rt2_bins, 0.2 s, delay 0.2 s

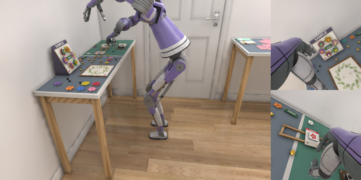R 454 -114 876, 4 -1 -100, 96 -28 4, 12, tips 17 28 106, 17 66 108, 6 44 74, -10 40 66. L 399 325 1179, 0 0 -100, -100 0 0, 96, tips 15 12 123, 21 -106 124, 4 -106 125, -13 -107 122. Base. Camera -70 1551 1346, 17 -86 -48, -99 -16 -5

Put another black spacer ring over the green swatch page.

0 108 160 122 128 127 147 221 128 128 128 128 128 128 128 128 128 128 128 128 128 128 128 128 128 128 0 128 128 128 128 128 128 128 128 128 128 128 128 128 128 128
